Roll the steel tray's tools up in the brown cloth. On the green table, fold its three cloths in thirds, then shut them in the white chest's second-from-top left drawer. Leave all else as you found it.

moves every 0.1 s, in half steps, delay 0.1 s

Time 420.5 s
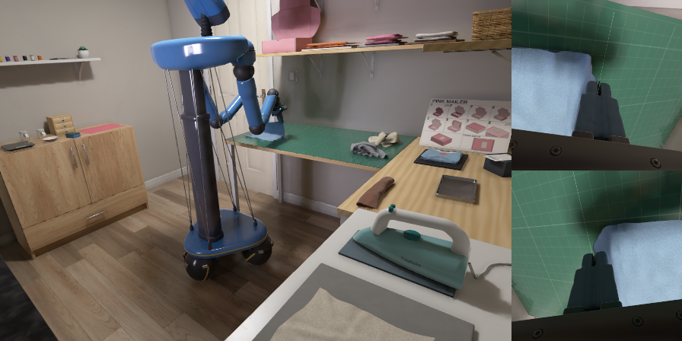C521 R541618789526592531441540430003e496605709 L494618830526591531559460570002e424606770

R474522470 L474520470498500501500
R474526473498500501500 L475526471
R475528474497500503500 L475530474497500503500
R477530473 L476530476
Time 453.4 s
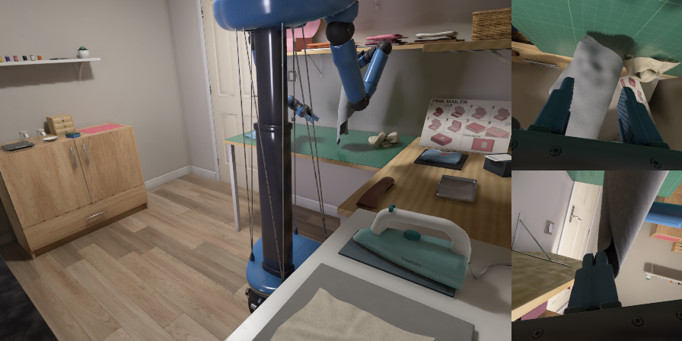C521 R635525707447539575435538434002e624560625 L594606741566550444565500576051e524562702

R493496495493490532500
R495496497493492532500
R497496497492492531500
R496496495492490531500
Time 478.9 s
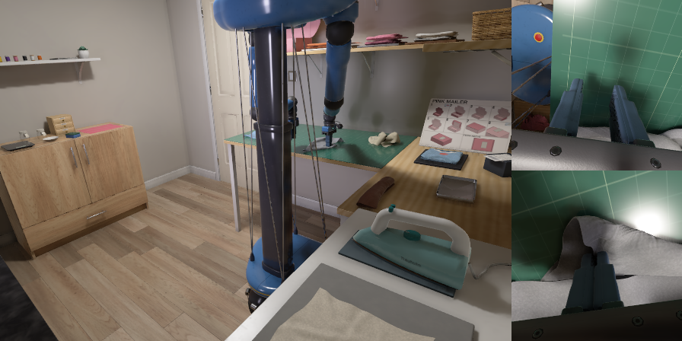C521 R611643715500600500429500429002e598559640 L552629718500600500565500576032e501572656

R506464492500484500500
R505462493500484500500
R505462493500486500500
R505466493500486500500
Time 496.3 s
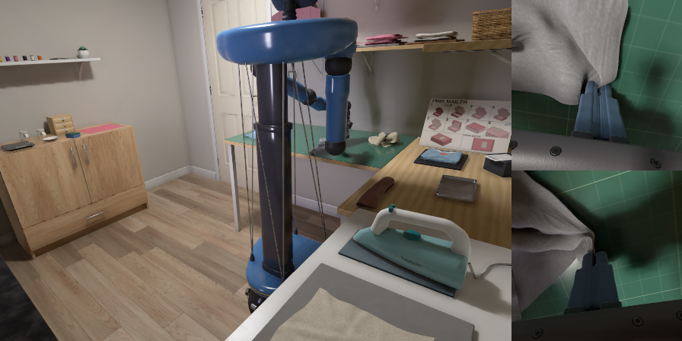C521 R618639673508599509570501429002e591606596 L640643740498600497564504577003e575562703

L488448502505470496500
L484452503502466496500
L484462506502464496500
L485470504502464496500
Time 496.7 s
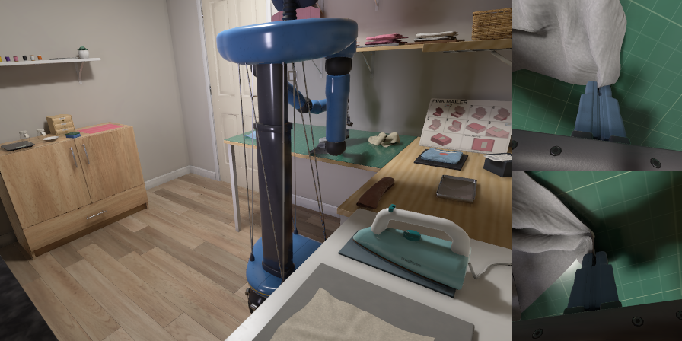C521 R618639673508599509570501429002e591606596 L637632741502600501541499591003e567574699

L487472506502464496500
L485474507502464499500
L482474507502464499500
L484474506502466496500
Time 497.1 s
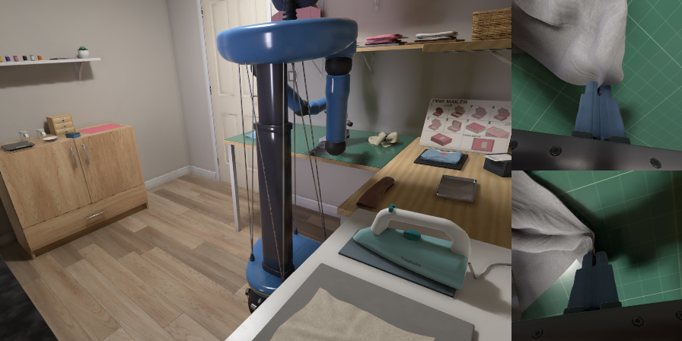C521 R618639673508599509570501429002e591606596 L634627742503600503518497598003e565577699

L484474506502466496500
L484474506500464497500
L484474506500464497500
L485474507503466497500
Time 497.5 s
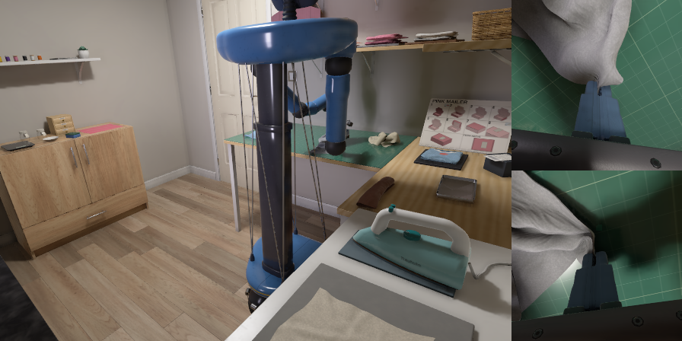C521 R618639673508599509570501429002e591606596 L630621743505600505490496599003e562579698

L482478507500466497500
L481488508499464496500
L479496510499464496500
L481498511499466498500
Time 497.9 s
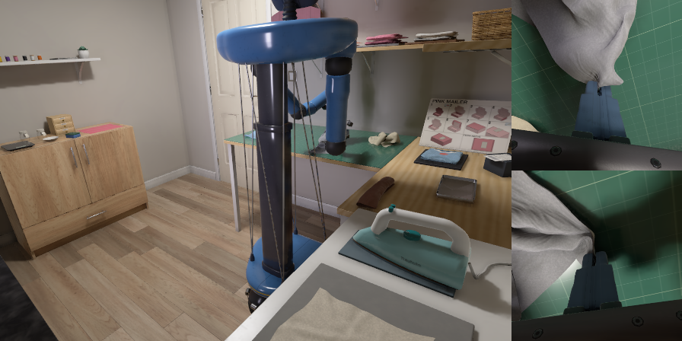C521 R618639673508599509570501429002e591606596 L627617745507600507464496593003e560581698

L481496511499466498500
L479496510497464497500
L479496510497464497500
L479496510499466496500
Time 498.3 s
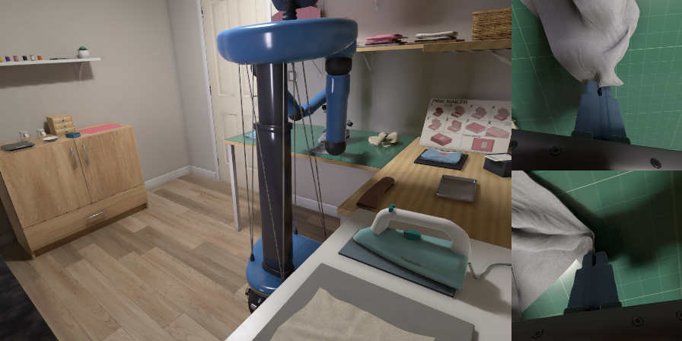C521 R618639673508599509570501429002e591606596 L622617748507600507440498580003e557583699

L478496511499466496500
L478498511497464497500
L481498511499464498500
L481496511500464497500
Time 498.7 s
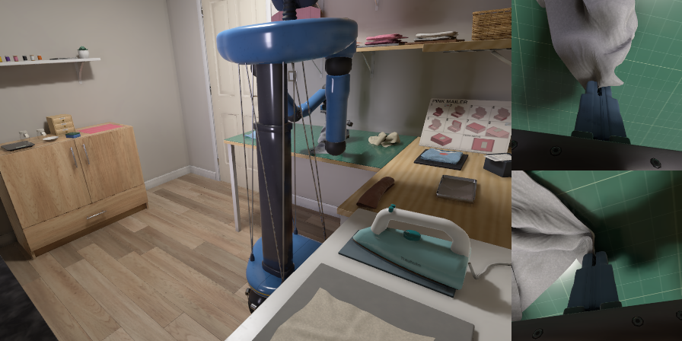C521 R618639673508599509570501429002e591606596 L617616750508599508421501561003e554585699

L479496510499464496500
L479496510497466497500
L478500511497466497500
L478510514497464497500
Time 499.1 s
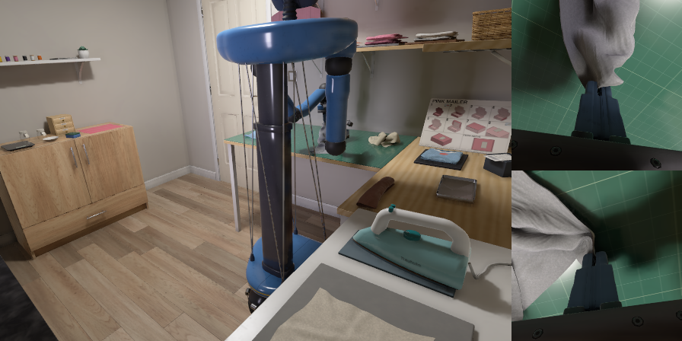C521 R618639673508599509570501429002e591606596 L612615753508599509406504534003e551587700

L477518517497464497500
L477518517497464497500
L478516514496464498500
L478516514496464498500
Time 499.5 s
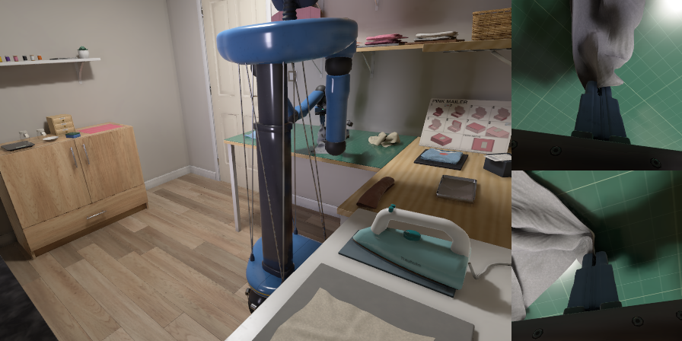C521 R618639673508599509570501429002e591606596 L607619756507599508400507507003e548588700

L478518514497464497500
L476518515497464497500
L476518515497464497500
L478518514497466497500
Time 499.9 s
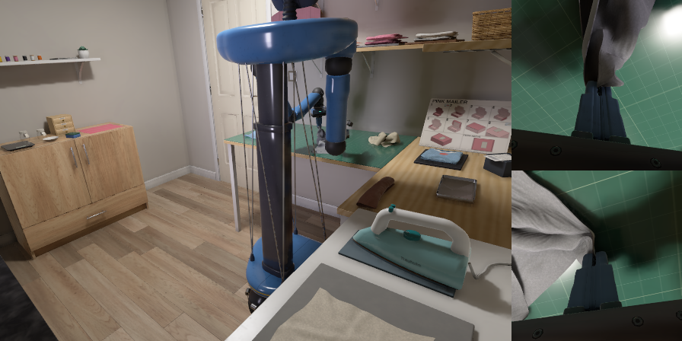C521 R618639673508599509570501429002e591606596 L603623759507599508402509482003e545589701

L480518514497466500500
L482518516497466500500
L483518514496466498500
L483520511496466498500
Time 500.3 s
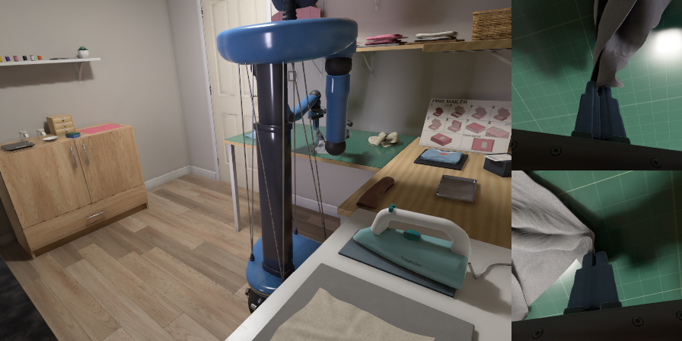C521 R618639673508599509570501429002e591606596 L599627762506600508410509457003e543590701

L485520513497466500500
L485520513497466500500
L485520513497466500500
L483520514496466498500
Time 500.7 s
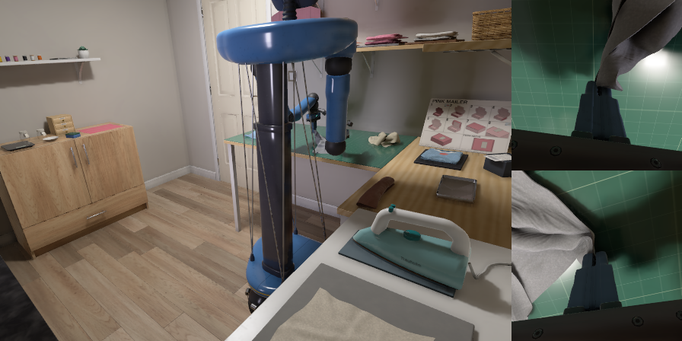C521 R618639673508599509570501429002e591606596 L595632765505600506425508435003e541590702

L486514512497474500500
L494506505
hold
hold
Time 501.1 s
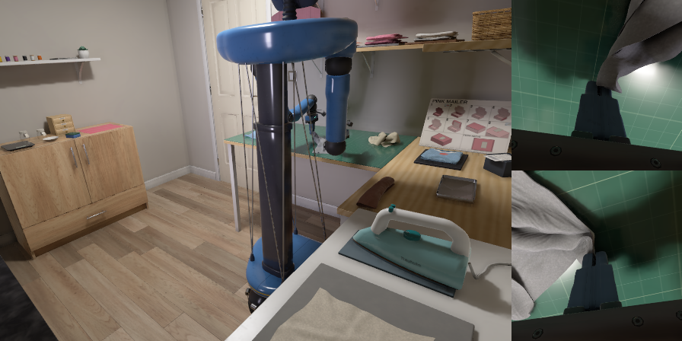C521 R618639673508599509570501429002e591606596 L593634767504600505435507424003e540590703

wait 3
L500502500
R500508494 L500522503497500503500
R501514492498500501530 L500538503495500504529
R500512494 L500528503
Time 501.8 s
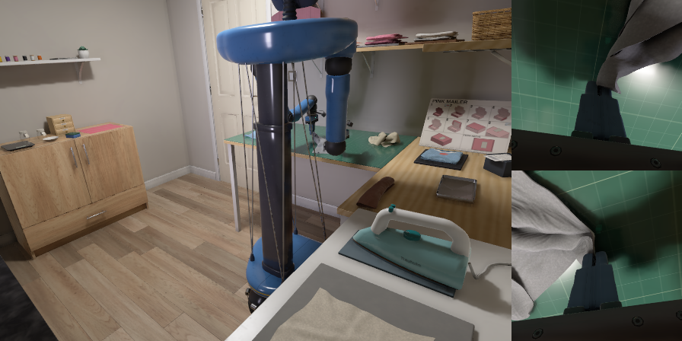C521 R618640673507599509570501429002e590606595 L593638767503600504435505424003e541589704

R500504497498500501500
hold
R500498500
hold
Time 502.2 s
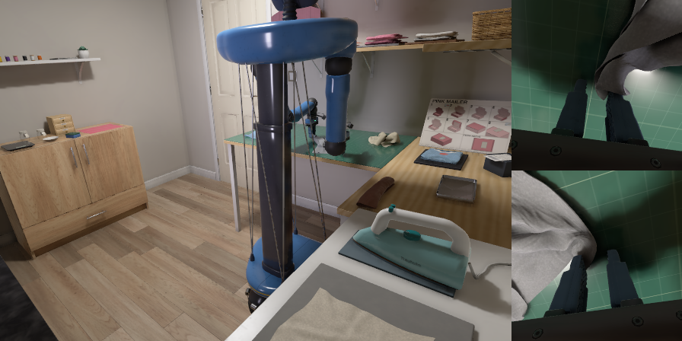C521 R618641672507599508570501429032e590606595 L593640768502600503435504424032e541589704

hold
R500492494 L495494507
R500486487 L489486515
R498484486 L487480519
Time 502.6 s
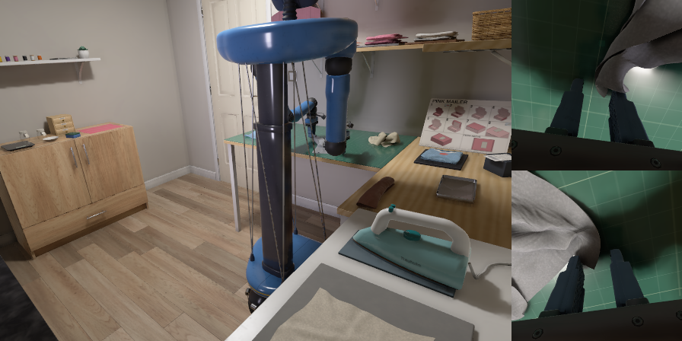C521 R618640671507599508570501429032e590606595 L592639769502600503435504424032e541589705

R498484486 L489482518
R501488492 L495490510
R500496497 L498498501498500501500
hold
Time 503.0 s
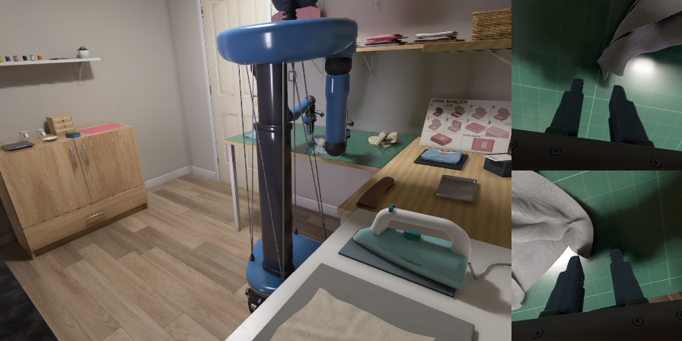C521 R618637669507599508570501429032e590606593 L590636772503600503435504424032e541588707

hold
R500496500 L500496500
R500486500e501488502 L500486500e500490500
R500474500e500474500 L500472500e499474498
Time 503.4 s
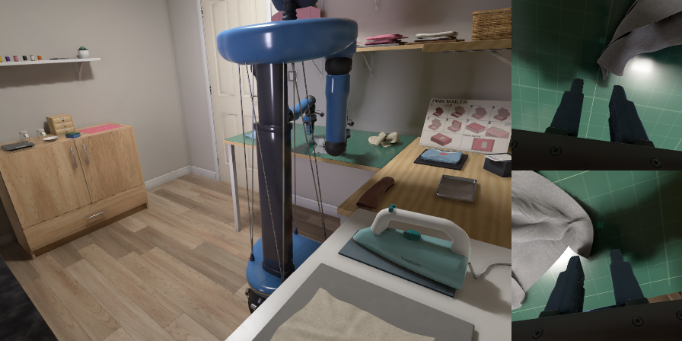C521 R618637669507599508570501429032e590606593 L590636771502600503435503424032e541588707

R500462500e500462500 L500460500e500462500
R499452498e501458502 L499452498e500460500
R500448500e501458504 L500448500e500458500
R500454500e501460502 L500454500e500460500
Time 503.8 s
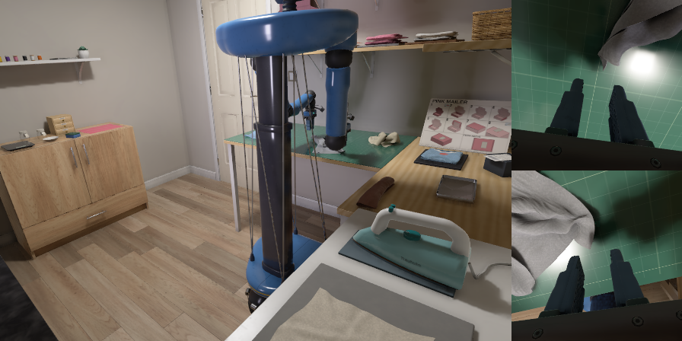C521 R618627669507599508570501429032e590599594 L590626771502600503435503424032e541580707

R500460500e500460500 L500460500e500460500
R500462500e499460498 L500462500e499460498
R500462500e500460500 L500460500e499460498
R499462498e499460498 L499460498e499462498
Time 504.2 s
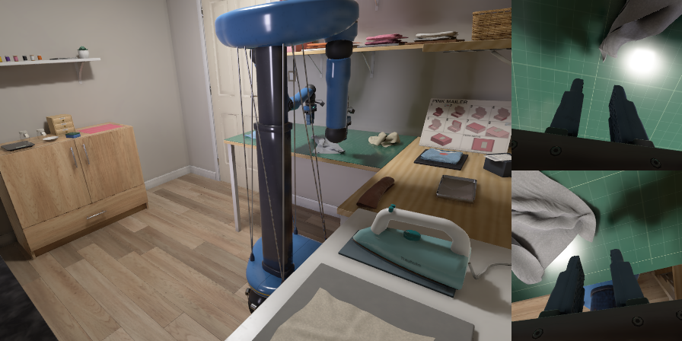C521 R618618669507599508570501429032e590590594 L590617772502600503435503424032e541571707

R499460498e500460500 L499460498e499460498
R500458500e500460500 L500460500e500460500
R500460500e500460500 L500460500e500460500
R500462500e500460500 L500462500e500460500
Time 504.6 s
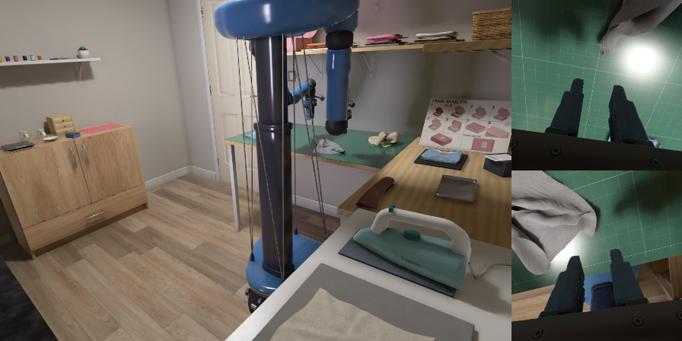C521 R618609669507599508570501429032e590581594 L590608771502600503435503424032e541563707

R500470500e499460496 L500470500e499462498
R500482500e499470496 L500482500e499472498
hold
hold
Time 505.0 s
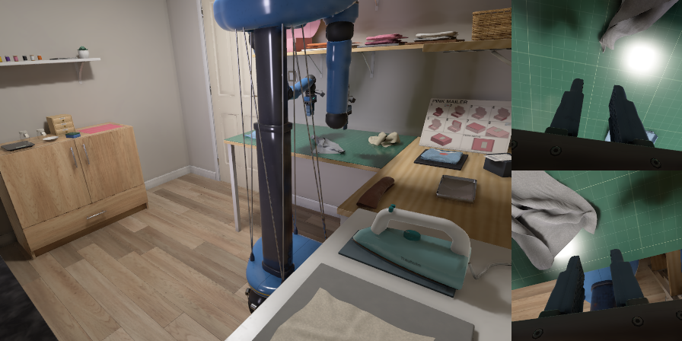C521 R618604669507599508570501429032e590573593 L590603771502600503435503424032e541554707

hold
hold
hold
R500500500500510500500 L498500486500514500500
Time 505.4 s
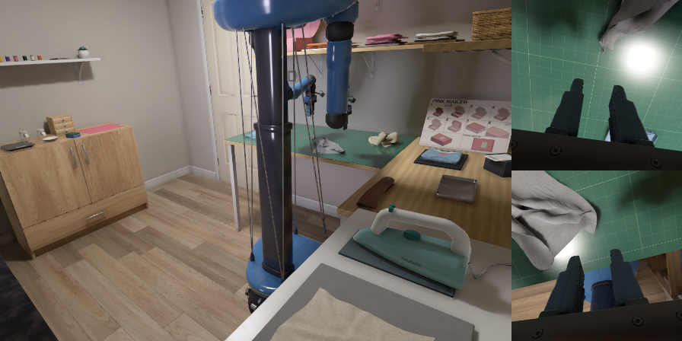C521 R618604669507599508570501429032e590573593 L590603772502600503435503424032e541555707

R503504500501520502500 L498502470503530500500
R503506500501522502500 L497504463503536500500
R503506500501522502500 L497504463501536502500
R503506500501522502500 L497504466501536502500
